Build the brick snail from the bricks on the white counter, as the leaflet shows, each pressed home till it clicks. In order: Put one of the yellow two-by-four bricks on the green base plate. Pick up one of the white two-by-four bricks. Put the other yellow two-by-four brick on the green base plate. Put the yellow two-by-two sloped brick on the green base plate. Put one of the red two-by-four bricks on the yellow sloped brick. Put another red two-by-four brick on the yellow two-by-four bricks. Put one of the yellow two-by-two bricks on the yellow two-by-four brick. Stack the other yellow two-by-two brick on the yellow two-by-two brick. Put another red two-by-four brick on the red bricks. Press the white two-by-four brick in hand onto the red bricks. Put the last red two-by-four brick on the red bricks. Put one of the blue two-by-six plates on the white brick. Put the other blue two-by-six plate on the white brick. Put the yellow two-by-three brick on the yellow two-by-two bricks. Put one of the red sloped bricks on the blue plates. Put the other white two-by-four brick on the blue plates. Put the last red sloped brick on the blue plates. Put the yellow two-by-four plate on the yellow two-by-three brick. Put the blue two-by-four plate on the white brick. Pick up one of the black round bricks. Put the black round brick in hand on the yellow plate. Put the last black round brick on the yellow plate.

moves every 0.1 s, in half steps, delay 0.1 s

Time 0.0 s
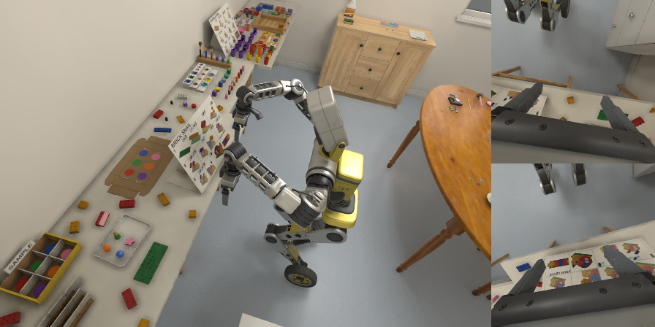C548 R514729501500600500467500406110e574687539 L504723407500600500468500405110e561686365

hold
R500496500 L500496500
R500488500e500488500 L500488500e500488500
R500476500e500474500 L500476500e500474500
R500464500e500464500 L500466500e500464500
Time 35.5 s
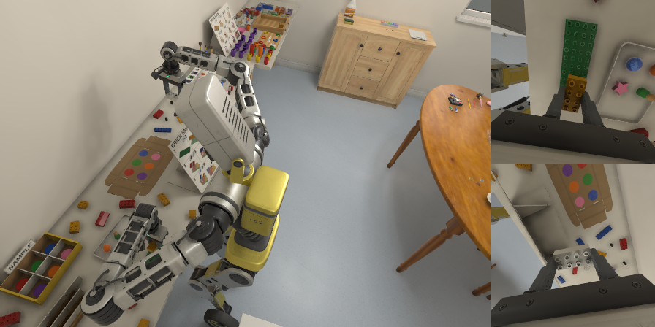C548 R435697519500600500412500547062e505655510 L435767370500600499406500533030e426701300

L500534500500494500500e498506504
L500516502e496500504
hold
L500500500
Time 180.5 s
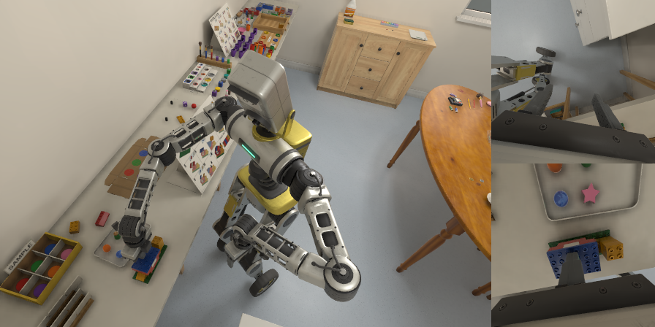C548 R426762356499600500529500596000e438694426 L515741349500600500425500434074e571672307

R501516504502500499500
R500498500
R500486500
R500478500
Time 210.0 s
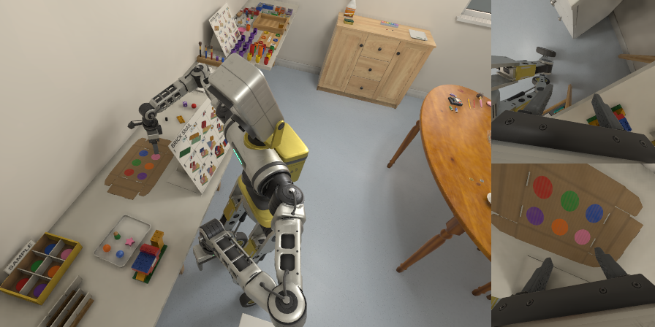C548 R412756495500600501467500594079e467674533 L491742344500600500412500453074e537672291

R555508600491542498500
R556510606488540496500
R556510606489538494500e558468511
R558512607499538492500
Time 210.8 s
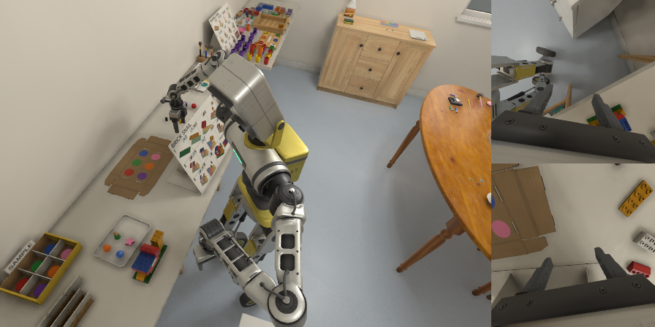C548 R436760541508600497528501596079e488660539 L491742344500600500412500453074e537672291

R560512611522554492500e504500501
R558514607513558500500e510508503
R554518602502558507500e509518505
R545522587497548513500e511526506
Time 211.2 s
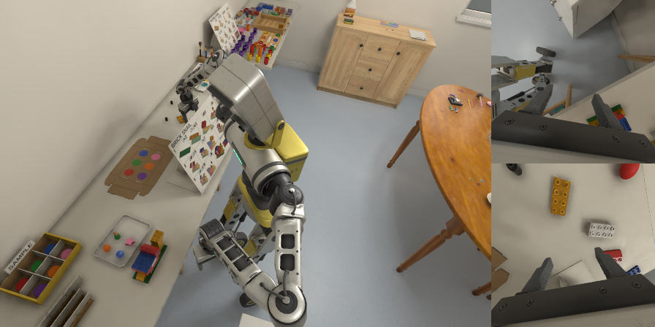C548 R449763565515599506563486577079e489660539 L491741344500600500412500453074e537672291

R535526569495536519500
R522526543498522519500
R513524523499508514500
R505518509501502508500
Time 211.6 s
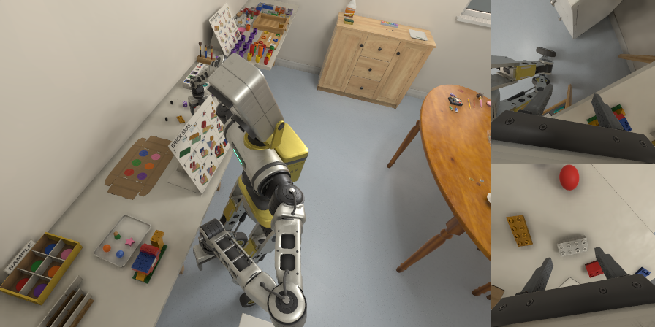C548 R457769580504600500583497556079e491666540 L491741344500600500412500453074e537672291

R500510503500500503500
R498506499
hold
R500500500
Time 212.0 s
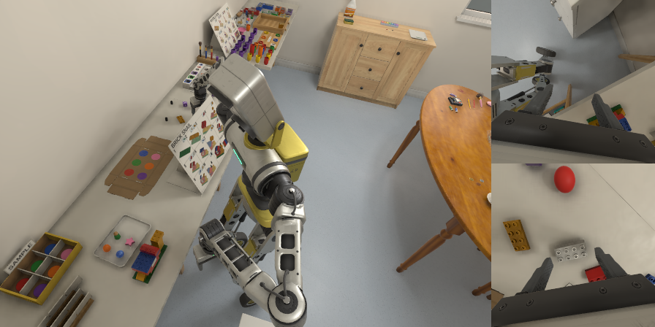C548 R458771581500600500583500555079e492668540 L491741344500600500412500453074e537672291

hold
R500500500
R497508498
R494516498
R494526498500498500500
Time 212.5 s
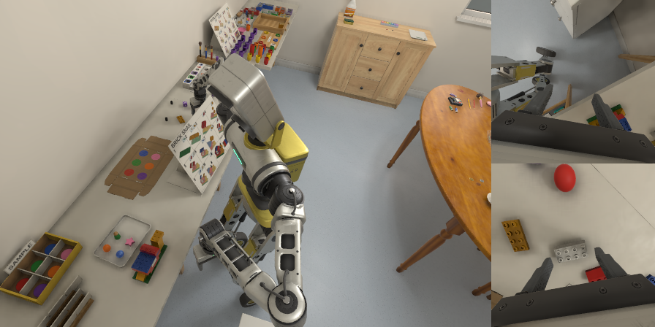C548 R457773581500600500583500555079e491668540 L491742344500600500412500453074e537672291

R498532499
R500524500
R500512500
R500504500
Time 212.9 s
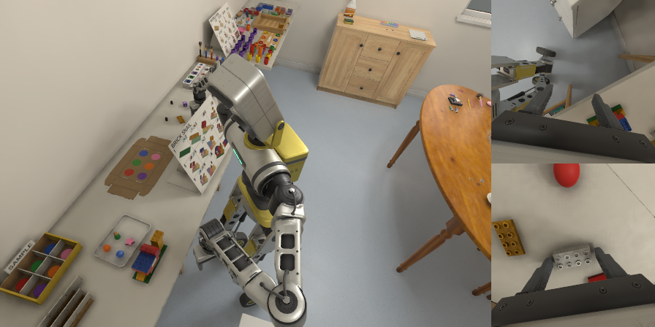C548 R457778581500600500583500556079e488672540 L491741344500600500412500453074e537672291

hold
hold
R500500500500500500460
R500500500500500500460
R500500500500500500460
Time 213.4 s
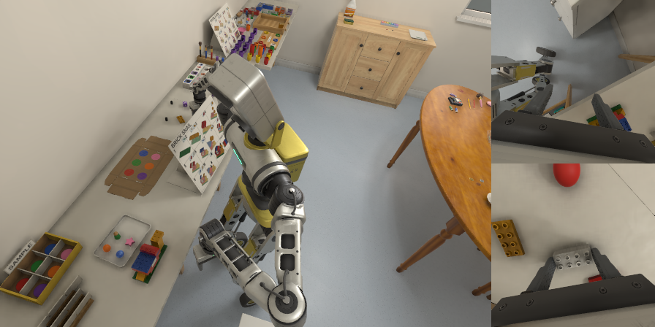C548 R457778581500600500583500556063e488672540 L491742344500600500412500453074e537672291

R500500500500500500490
R500500500500500500490
R500500500500500500490
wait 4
R498486493498498499500
R494472482495492496500
R486458463486484492500
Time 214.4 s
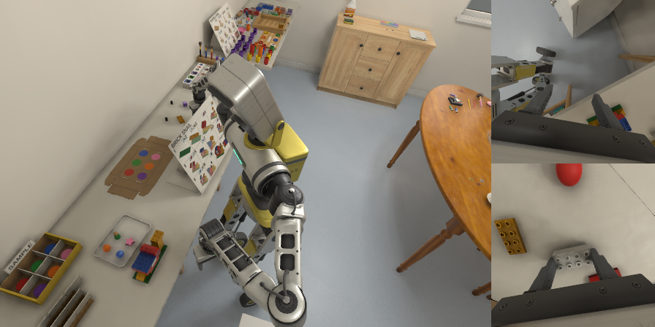C548 R456776580501600499582500557062e488672540 L491741344500600500412500453074e537672291

R478448444480476489500
R471438424477468487500
R468430408474466484500e507476498
R466432399474466487500e507480498
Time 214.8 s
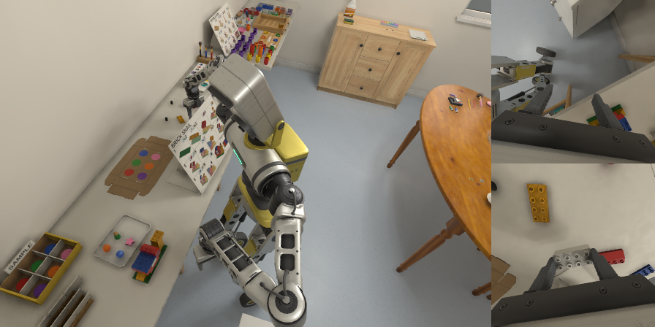C548 R451764566511598486569502572062e490665540 L491741344500600500412500453074e537672291

R465436396476466488500e501488498
R468442393479468491500
R469448388482470493500
R471456385485472493500
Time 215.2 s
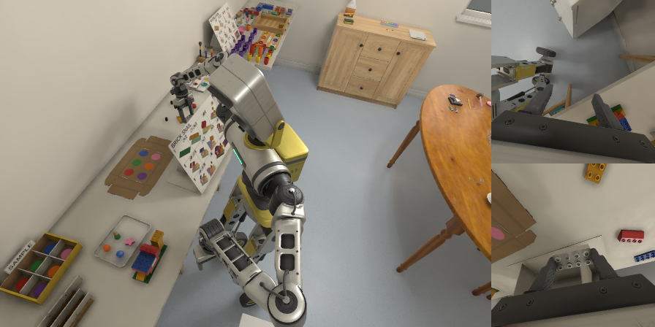C548 R444751544523594475550510586062e490662539 L491741344500600500412500453074e537672291

R471462385488472493500
R471466385491474495500
R473470384495476496500
R475476383497476498500
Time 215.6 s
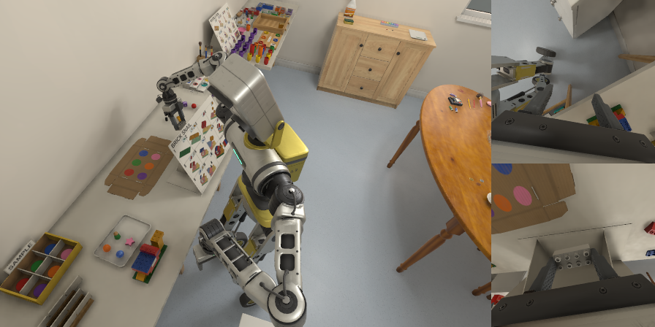C548 R438742519533591474532515594062e486662539 L491742344500600500412500453074e537672291

R477480382500474497500
R478484383501474498500
R478488383501474498500
R478490383503474500500
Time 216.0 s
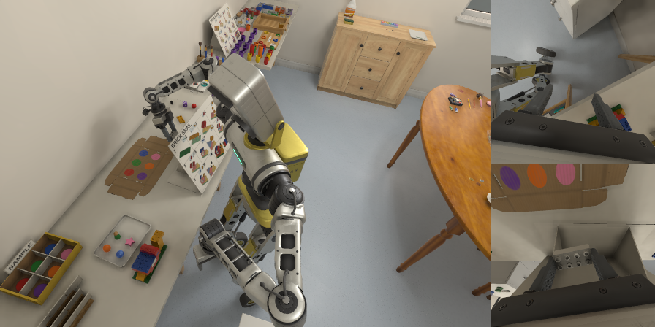C548 R433738493538591482513514598062e475668537 L491742344500600500412500453074e537672291

R480492384504472501500
R480492384504468501500e405550440
R480492384504464501500
R480492384504458501500
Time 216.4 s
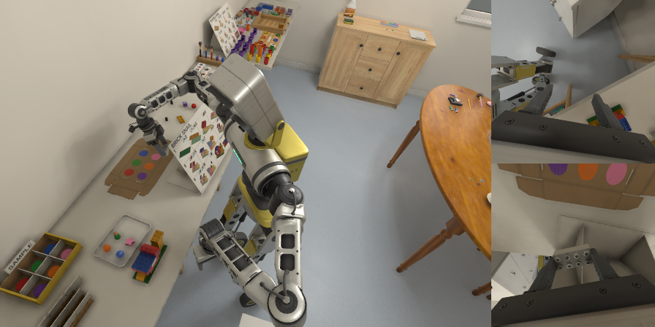C548 R428736468541591495490510599062e456680527 L491741344500600500412500453074e537672291

R483494384502452501500
R484494382497446500500e420522385
R488494380496440502500e428490381
R491496380495438503500e438464376
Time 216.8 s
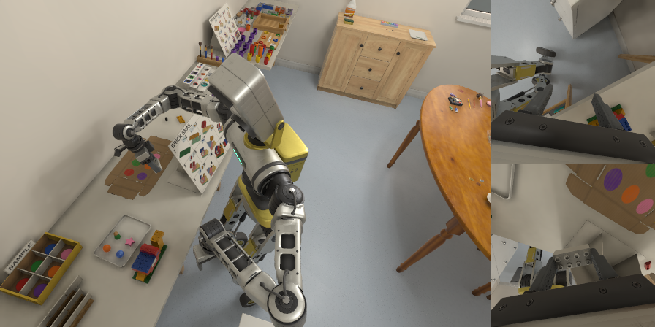C548 R425735442540591511454510588062e437687505 L491741344500600500412500453074e537672291

R495498381493440505500e454462379
R501502380493448505500e468468377
R502506379492454507500
R505510378493462509500
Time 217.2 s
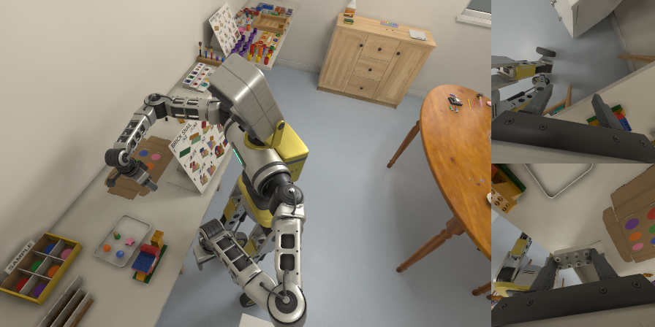C548 R424735416529593522421510561062e426680477 L491742344500600500412500453074e537672291

R509514377491470511500
R512518376491476511500
R512520376490480513500
R510526378489482514500
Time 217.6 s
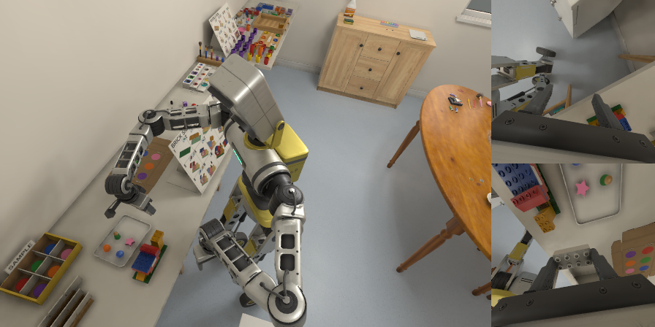C548 R425738390517596523409506541062e427680451 L491741344500600500412500453074e537672291

R512532379485486516500
R511542383480490515500
R510550395474492513500
R507552424474494510500
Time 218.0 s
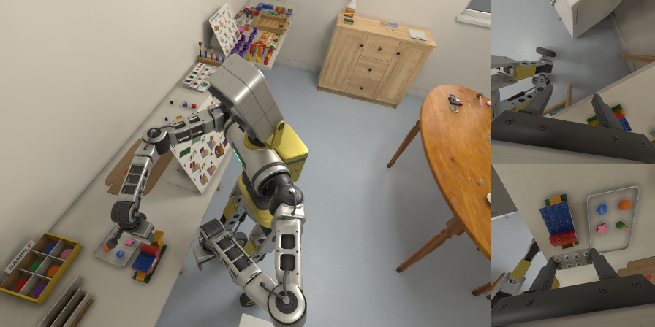C548 R428745364504599513405500531062e435682430 L491742344500600500412500453074e537672291

R503546454477498507500
R501534480
R501520496
R500508500498500499500
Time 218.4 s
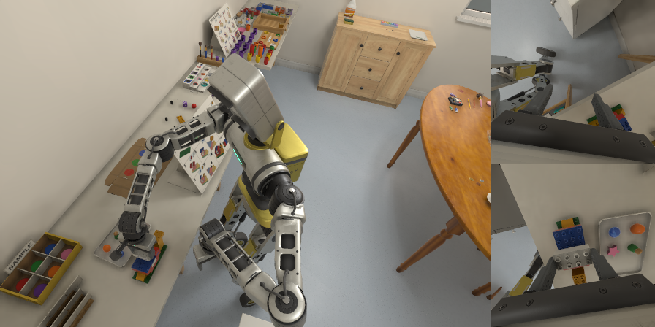C548 R429753355500600501404500529062e438687426 L491741344500600500412500453074e537672291

hold
hold
hold
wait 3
R503506500
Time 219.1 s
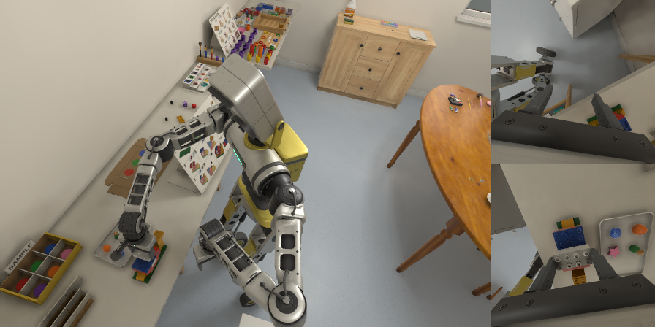C548 R429754355500600500404500529062e438688426 L491742344500600500412500453074e537672291

R506512499
R504522501
R503528502
R502524501
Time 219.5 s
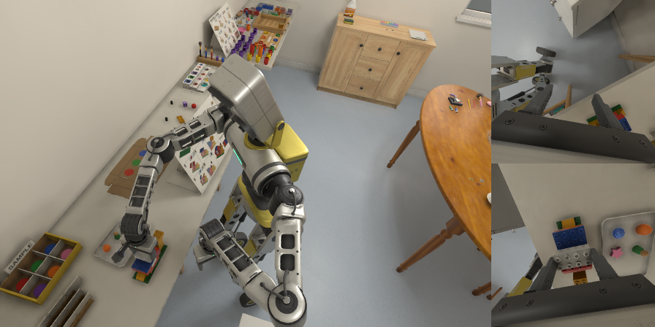C548 R429757356500600500404500529062e438689426 L491742344500600500412500453074e537672291

R500514500
R500508500
R499510502
R500522503
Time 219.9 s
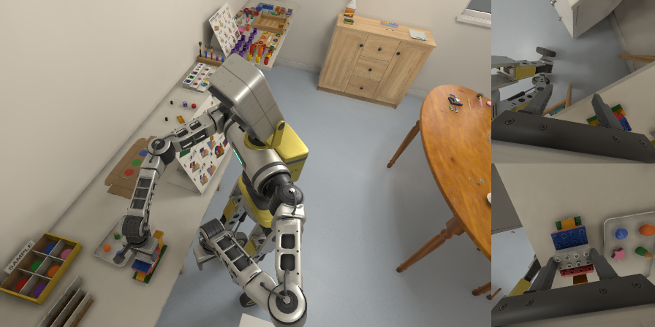C548 R429760356500600500404500529062e439691426 L491741344500600500412500453074e537672291

R501534506
R501540508501500498500
hold
R501528506
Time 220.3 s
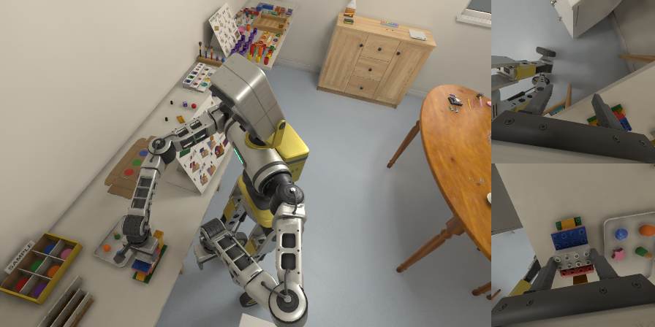C548 R429760356500600499404500529063e439691426 L491741345500600500412500453074e537672291

R500512503
R500510500
hold
hold
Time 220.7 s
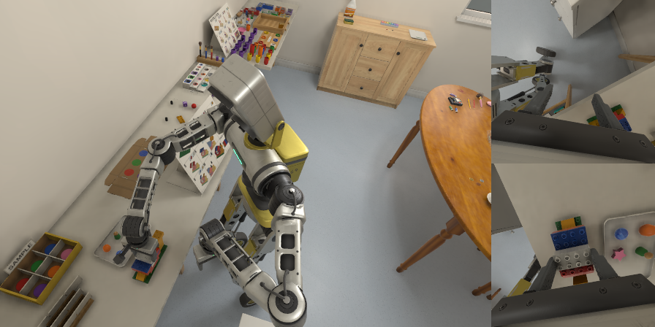C548 R429760356500600500404500529062e439691426 L491742344500600500412500453074e537672291

hold
R499504502
R499498502498500499500
R499498502497500500500
R499498502
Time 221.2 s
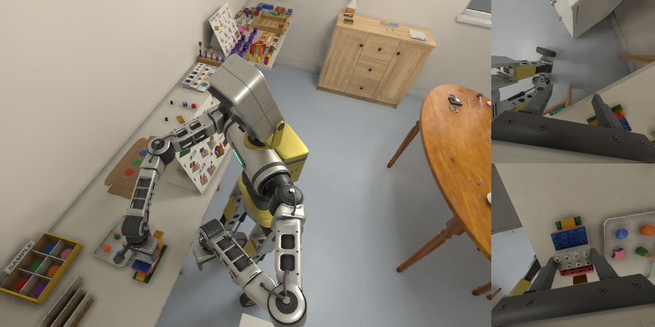C548 R429760356500600499404500529062e439691426 L491742344500600500412500453074e537672291

R500502503
R499506502
R500508500
R500504500
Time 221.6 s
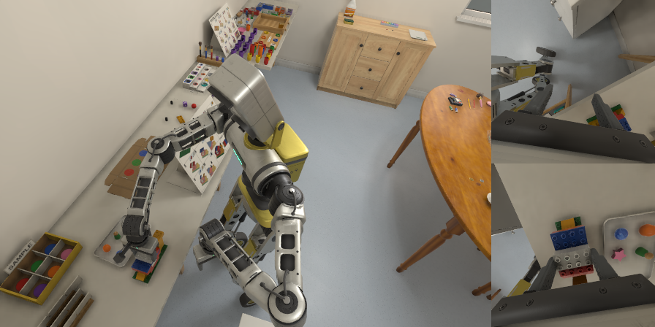C548 R429760356500600499404500529062e438691427 L491741344500600500412500453074e537672291

hold
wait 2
R500520503
R501532508501500498500
R501536508
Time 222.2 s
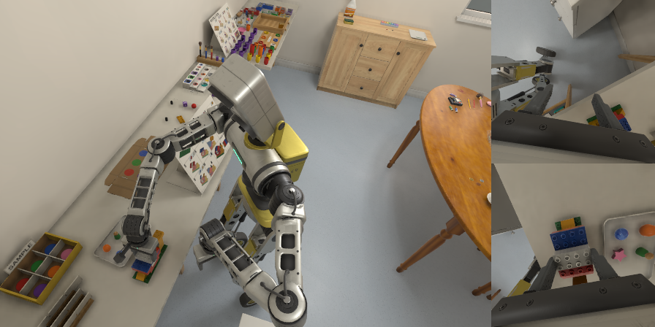C548 R429761356500600498404500529062e438691427 L491741345500600500412500453074e537672291

R501532508
R501520506
R500506503501500498500
R500502503
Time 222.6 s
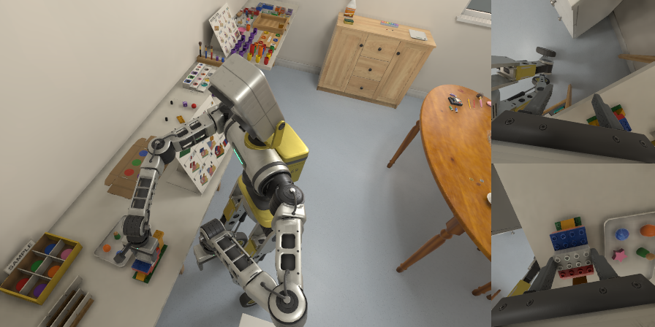C548 R429761356500600499404500529062e439692427 L491742344500600500412500453074e537672291

hold
R500502500
R500502500
R500502500500500500512
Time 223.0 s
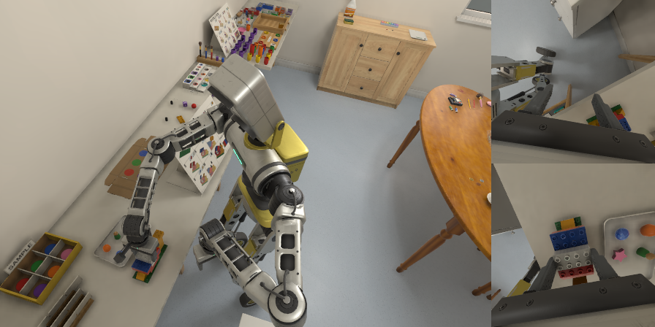C548 R429761356500600499404500529062e438692427 L491741344500600500412500453074e537672291

hold
hold
hold
R500498500
R498484499
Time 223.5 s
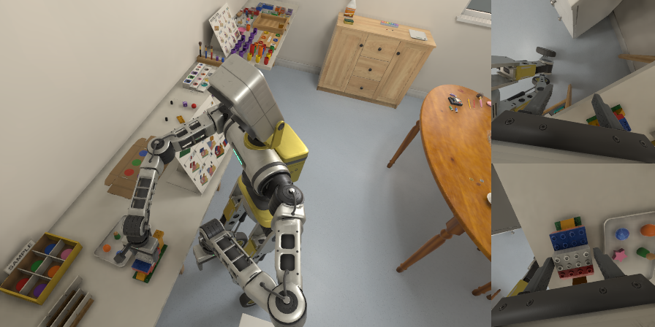C548 R429761356500600499404500529074e438692427 L491741344500600500412500453074e537672291

R494468501
R485456516500502500500
R474454536500504500505
R465462569500508500500
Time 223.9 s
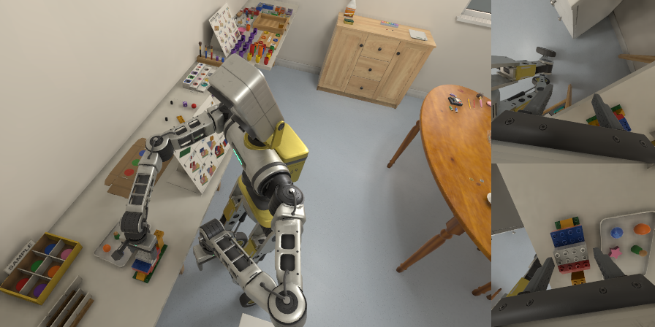C548 R428755357500600499405500530074e436689429 L491741344500600500412500453074e537672291

R463476601501514498500
R465486618501522498500
R471494623501528498500
R474498625500530500500
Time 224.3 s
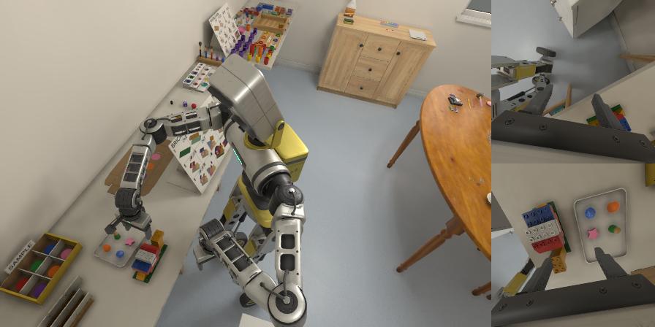C548 R420749377500600499408500540079e428685449 L491741344500600500412500453074e537672291

R476502627502532501500
R480504627503532500500
R483504627501532498500
R486504627501532498500
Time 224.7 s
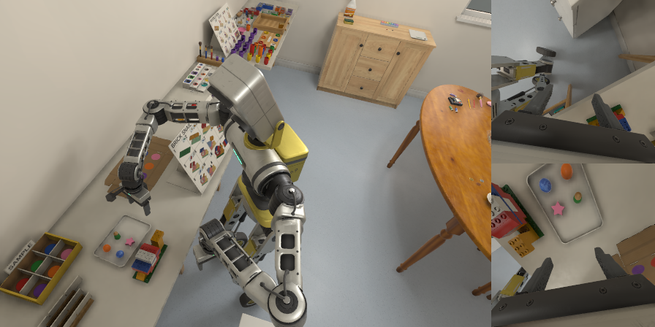C548 R415749404499600499420500560079e426684475 L491741344500600500412500453074e537672291

R489506627501534498500
R491504626501534498500
R493502627501532498500e553484604
R497502628500532500500e561478597
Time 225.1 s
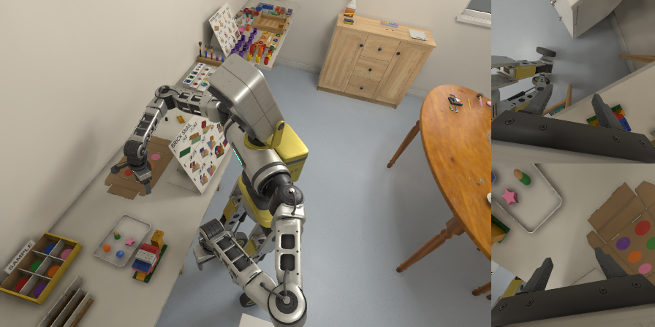C548 R412750432499600499437500578079e434683500 L491742344500600500412500453074e537672291

R500504628500532500500
R504502626501532498500
R507502626503532500500
R510500626503532500500
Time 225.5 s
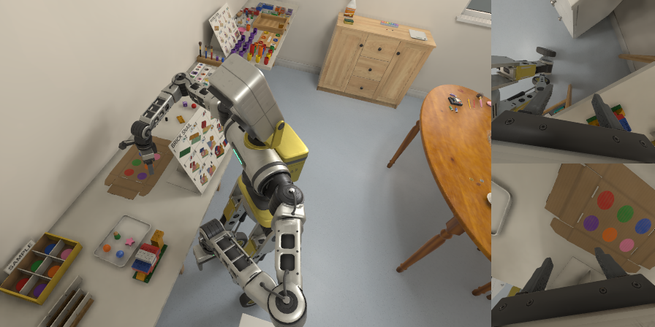C548 R412750459500600499458501591079e449679521 L491742344500600500412500453074e537672291

R514500626500532500500
R518500625500532500500
R523500626501532498500
R527500624501532498500
